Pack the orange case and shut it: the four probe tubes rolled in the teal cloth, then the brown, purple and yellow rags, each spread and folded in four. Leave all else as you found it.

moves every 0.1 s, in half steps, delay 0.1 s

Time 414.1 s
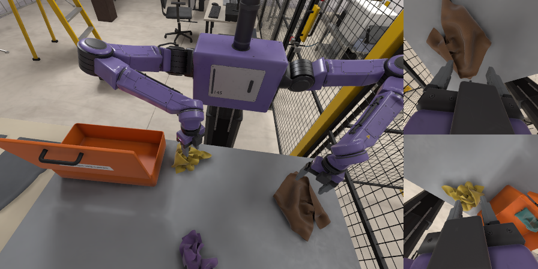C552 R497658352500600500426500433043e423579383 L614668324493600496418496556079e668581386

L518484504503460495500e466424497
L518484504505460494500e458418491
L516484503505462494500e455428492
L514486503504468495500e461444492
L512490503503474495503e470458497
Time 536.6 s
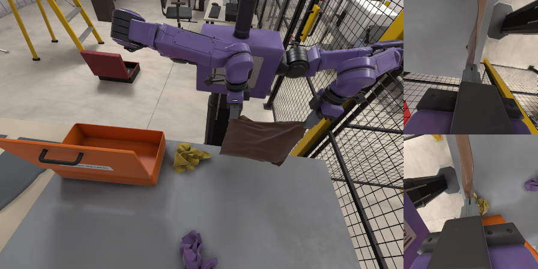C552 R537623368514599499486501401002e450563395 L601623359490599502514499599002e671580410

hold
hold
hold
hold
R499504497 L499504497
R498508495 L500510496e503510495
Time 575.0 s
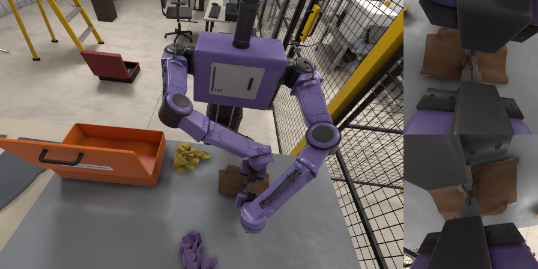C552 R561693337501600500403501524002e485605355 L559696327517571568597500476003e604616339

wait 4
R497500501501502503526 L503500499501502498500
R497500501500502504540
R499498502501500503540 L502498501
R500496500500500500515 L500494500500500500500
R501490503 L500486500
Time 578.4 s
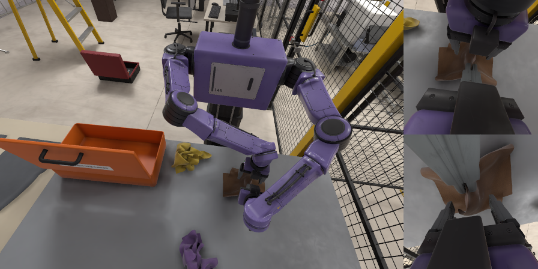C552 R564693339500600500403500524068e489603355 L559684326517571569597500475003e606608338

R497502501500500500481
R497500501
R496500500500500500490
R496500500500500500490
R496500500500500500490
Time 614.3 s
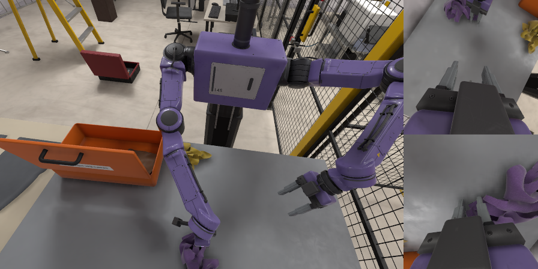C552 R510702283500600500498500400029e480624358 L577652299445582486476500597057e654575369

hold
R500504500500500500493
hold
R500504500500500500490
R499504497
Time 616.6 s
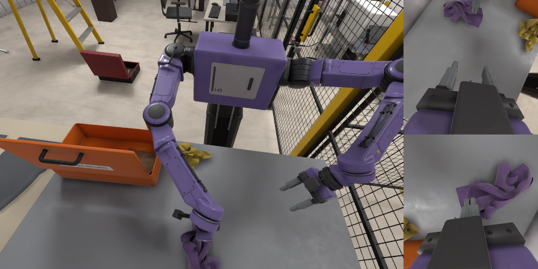C552 R513683285502600499497499400002e468615357 L580653304441580486477500597057e660579374

R524422529502502492500 L512508521499500506500
R527422531500502491500 L512506521
R527422531500502491500e471472504 L515506520498502504500
R527422531501504489500 L515506520500502504500
R527424531501504489500 L514508522499500506500
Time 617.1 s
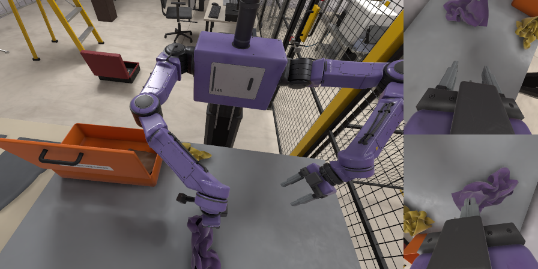C552 R518665292508600499496499400002e460607358 L583655309438577486477500597057e665584380

R528422529501504489500 L512506521499500506500
R530422530500502491500e487468505 L512506521
R529422532500502491500 L512506521498502504500
R529424532500502491500 L513506520498502504500
R527424531500502491500 L512508521499502506500
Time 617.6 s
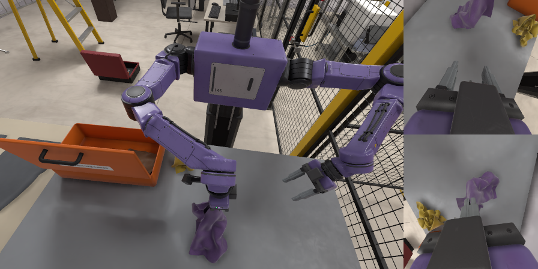C552 R524649298515599498493499400002e457601358 L586656313435575485477500597057e669590386

R527424531500502491500e493466505 L512506521
R527422531500502491500e496470505 L512508521500500504500
R528422529500504491500 L512506521498500504500e511586541
R528424529501504489500 L512508521499500506500
R528424529501504489500 L515508520
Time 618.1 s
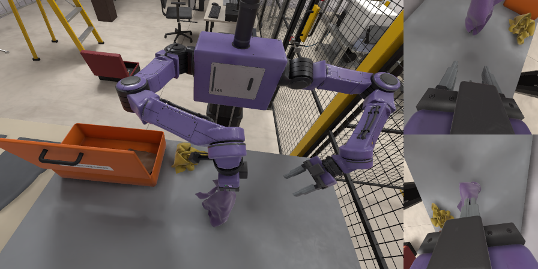C552 R531630305522597497490499400002e455592360 L589658318432572485478500598057e673609396

R527424531500502491500 L515506520500502504500
R527422531500502491500e506464505 L512506521498502504500
R528424529500502491500e505466507 L512506521497502505500
R530424530500504491500e511466505 L512506521
R528426529500504491500e510464507 L515506520500500504500
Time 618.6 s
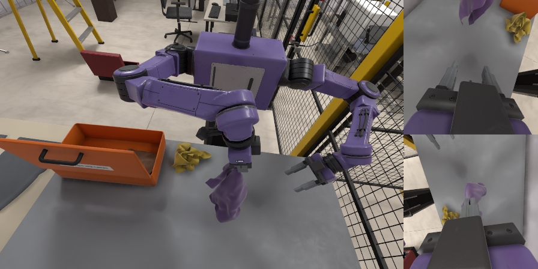C552 R537615312529596496488499401002e456585361 L592659322429569485479500598057e672620403

R525434526502502492500e510470507 L513506520500500504500
R519446520501502494500e508474506 L510506516
R513462515500502496500e507482503 L505504509
R508476511 L502502505
R505488504 L501502503
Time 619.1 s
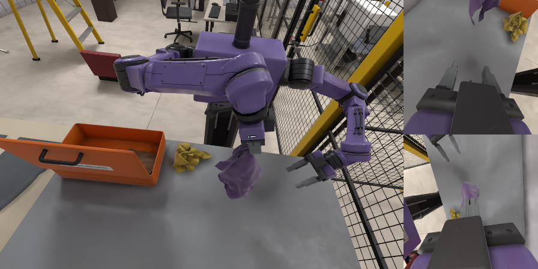C552 R542600317534594495486500401002e458578363 L594660326428567484479500598057e671626410

R502496501501500498500
L500500500499500502500
hold
hold
hold
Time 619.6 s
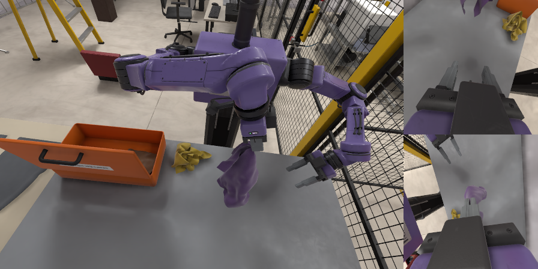C552 R543599318535594495486501401002e458578363 L594661326427567484479500598057e671627411

hold
hold
hold
hold
hold
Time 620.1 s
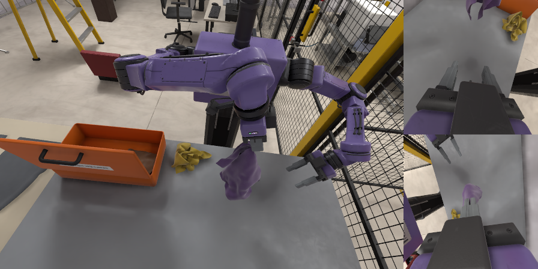C552 R543599318535594496486501401002e458578363 L594661326427567484479500598057e671627411

hold
hold
hold
hold
hold
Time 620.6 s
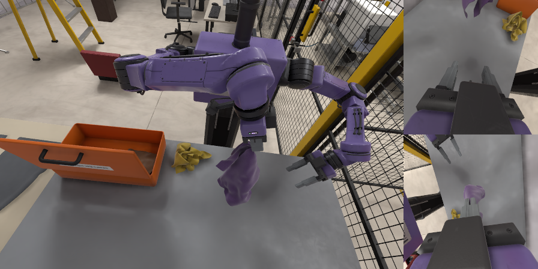C552 R543599318535594495486501401002e458578363 L594661326427567484479500598057e671627411

hold
hold
hold
hold
hold
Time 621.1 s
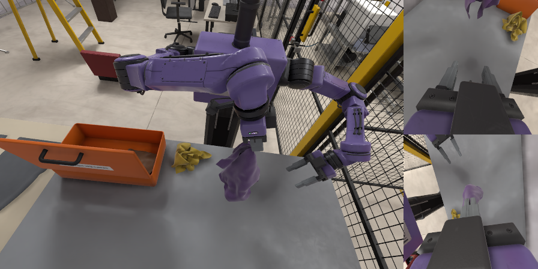C552 R543599318535594495486501401002e458578363 L594661326427567484479500598057e671627411

hold
hold
hold
hold
hold
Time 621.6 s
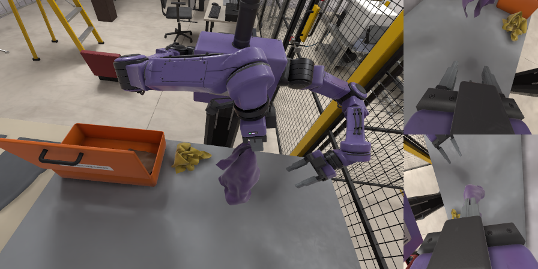C552 R543599318535594495486501401002e458578363 L594661326427567484479500598057e671627411

hold
hold
hold
hold
hold
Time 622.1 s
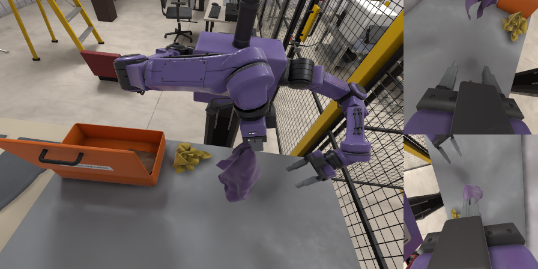C552 R543599318535594495486501401002e458578363 L594661326427567484479500598057e671627411

hold
hold
hold
hold
hold
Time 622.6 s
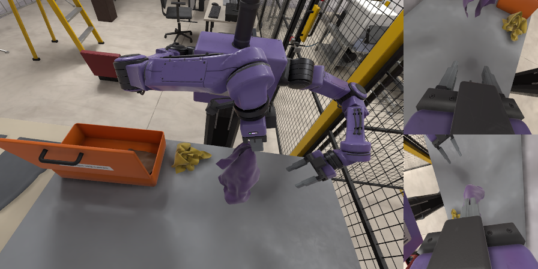C552 R543599318535594495486501401002e458578363 L594661326427567484479500598057e671627411

hold
hold
hold
hold
hold
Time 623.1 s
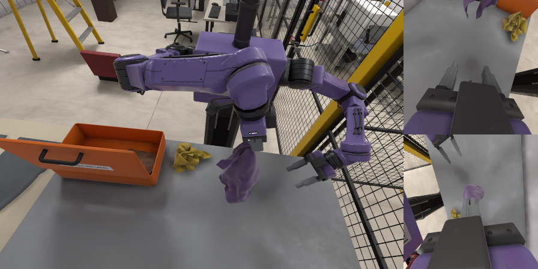C552 R543599318535594495486501401002e458578363 L594661326427567484479500598057e671627411

hold
hold
hold
hold
hold
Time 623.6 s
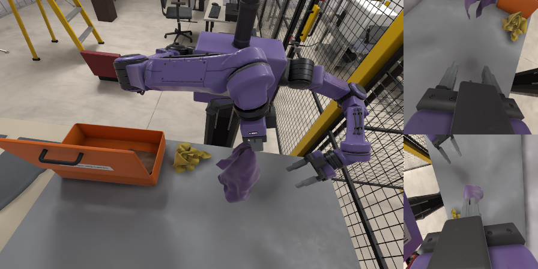C552 R543599318535594495486501401002e458578363 L594661326427567484479500598057e671627411

hold
hold
hold
hold
hold
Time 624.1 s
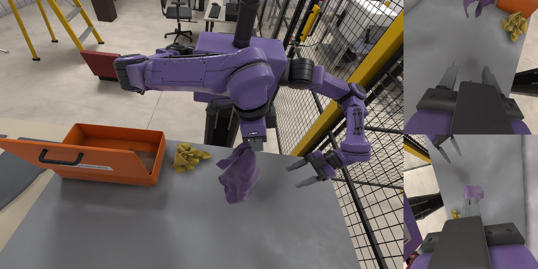C552 R543599318535594495486501401002e458578363 L594661326427567484479500598057e671627411

hold
hold
hold
hold
hold
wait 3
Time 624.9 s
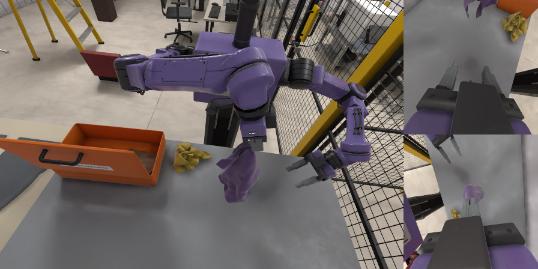C552 R543599318535594495486501401002e458578363 L594661326427567484479500598057e671627411

hold
L495500497499500502497
L488498497499500506495
L476496490499500511500
L464496487497500516495e496510485
L448494479494500526500e493518479
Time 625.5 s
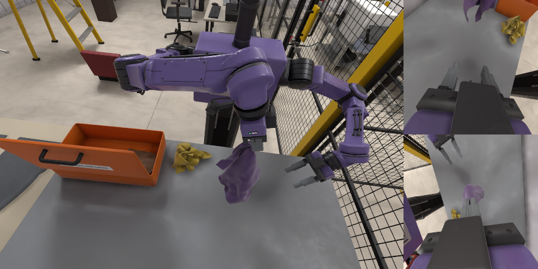C552 R543599318535594495486500401002e458578363 L592660325424563484479500598047e671627410

L436492476493500532496e487530476
L431490473491500536500e480542473
L431490473491500536497e472558475
L438492477491500531500e468562482
L449492482494500526500e467558486
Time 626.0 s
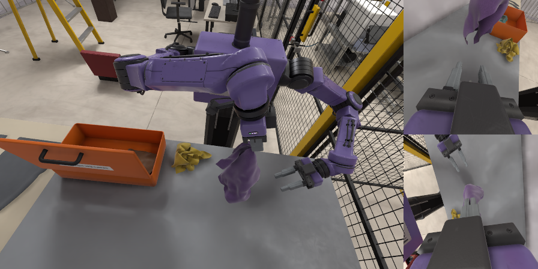C552 R543599318535594495486501401002e458578363 L577659320411542482480500598040e668634404

L464494487496498518500e469550496
L479496492e474542503
L490498497499498506500e482526505
Le492512503
hold
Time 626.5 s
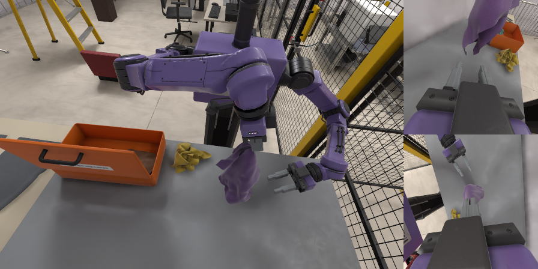C552 R543599318535594495486501401002e458578363 L571658317407531480479500598040e661644403

hold
L500500500
hold
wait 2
Le506492496
hold
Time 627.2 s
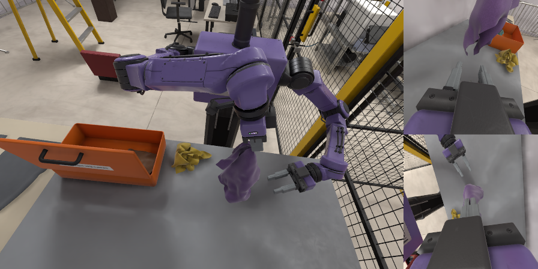C552 R543599318535594495486501401002e458578363 L571658317407531480479500598040e661645403

hold
hold
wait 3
L502500501
L507500499
L516502499500498500500e510486507
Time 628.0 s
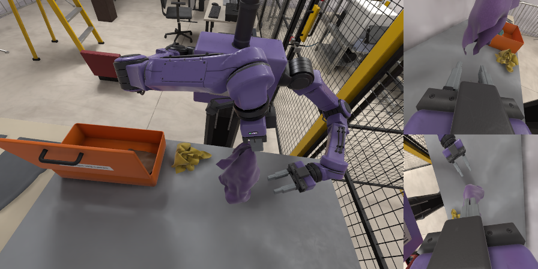C552 R543599318535594495486501401002e458578363 L571658318407531480479500598040e662644403

L527502500500494500500e516476512
L537504498498492499500e522468519
L546502498498490499500e523462522
L551502496498490499500e525454521
L554498495498490499500e528444520
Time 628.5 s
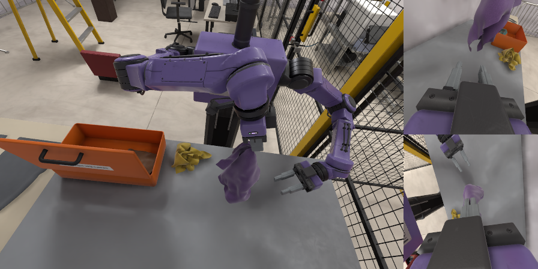C552 R543599318535594496486501401002e458578363 L579658317408531475474500596040e665638406

L553496492496490498500e529436514
L549494490495490496500e528428507
L539492488494490495500e526422497
L527492486494492495500e522420486
L511492483494496495500e517426475
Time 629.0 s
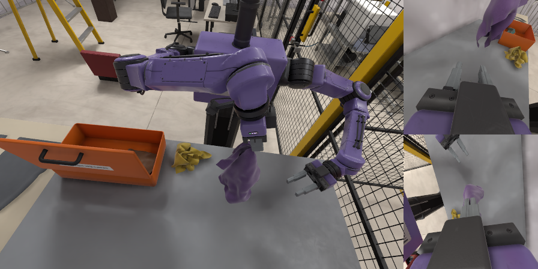C552 R543599318535594496486501401002e458578363 L591657315412533466466505594040e673620408

L494494481493498497500e511430463
L478496481e504442451
L461502483496500498500e500452445
L447506485497502501500
L436512489499504502500
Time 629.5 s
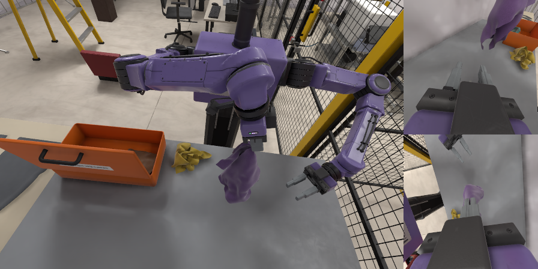C552 R543599318535594495486500401002e458578363 L585657311413533464465509593040e673607397

Re500500500 L432516494502502505500e484488437
L429520499504502506500e481500442
L427522504505502507500e481514448
L430520506505502507500e481516453
L438518508505500507500e483520463
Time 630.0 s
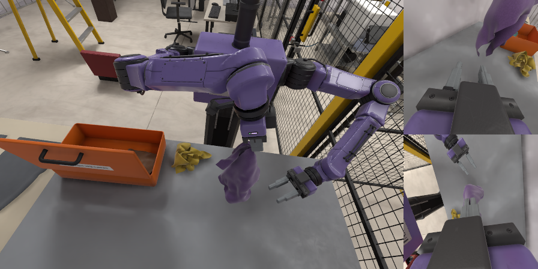C552 R543599318535594495486501401002e458578363 L569661310410530467467505594040e669607383

L446516510505500507500e484518468
L457514510505500504500e487516476
L470510508505500504500e492514485
L482504505
hold
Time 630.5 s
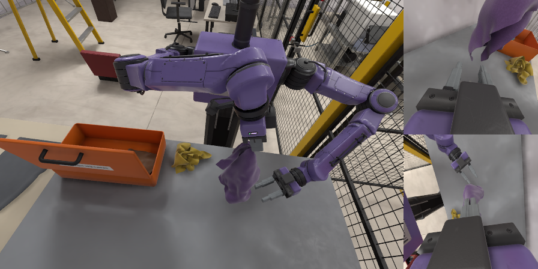C552 R543599317535594496486501401002e458578363 L560664312409528468467500594040e667610378

L497500501
hold
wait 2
L498500499500500500497
L494502499
L486504497
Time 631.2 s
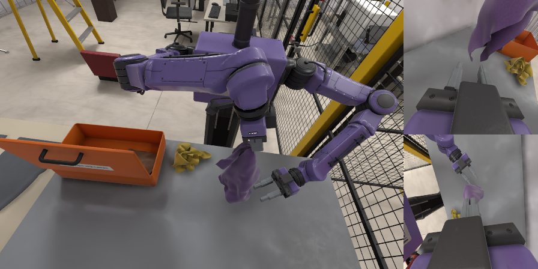C552 R543599318535594495486501401002e458578363 L559664312409527468467500594037e666611377

L478506494500500500494
L469508490
L461510488500500500496
L459512489
L457512488
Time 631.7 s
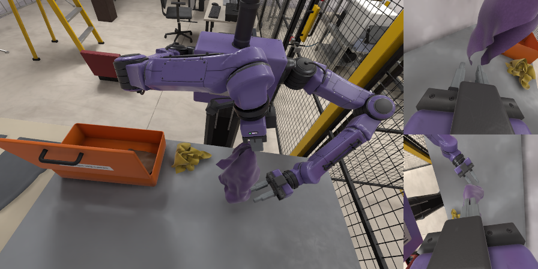C552 R543599318535594495486500401002e458578363 L553666310409527469467500595027e664613373

L458512486
L460510487
L465510490
L471508490
L479506492
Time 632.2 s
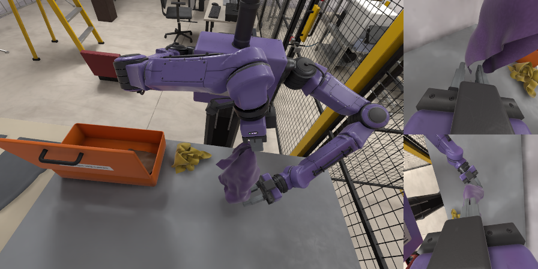C552 R543599317535594495486501401002e458578363 L544669307409527469467500595027e658617367

L487502496
hold
hold
hold
L500500500500500500485
hold
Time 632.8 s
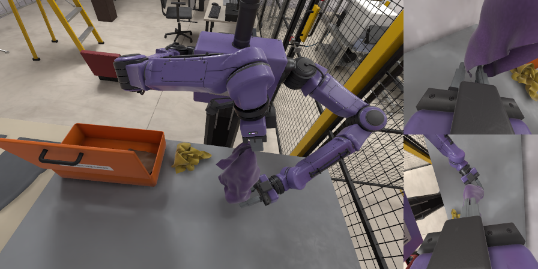C552 R543599318535594495486501401002e458578363 L542669306409527469467500594027e656619365

hold
hold
L499500502500502500494
L499500502500502500494
L500500500
